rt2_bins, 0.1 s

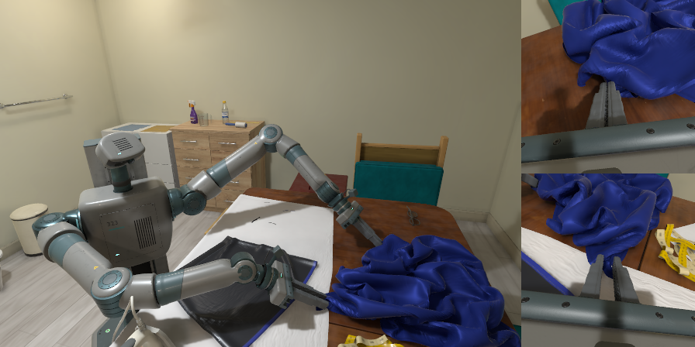R 669 455 779, 37 78 -51, 90 -44 0, 18. L 554 803 790, 70 37 -61, 47 -88 0, 2. Camera 1193 14 1446, -83 41 -36, 46 89 -4

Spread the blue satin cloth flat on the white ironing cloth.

0 128 128 128 126 129 128 237 122 128 139 128 126 134 255
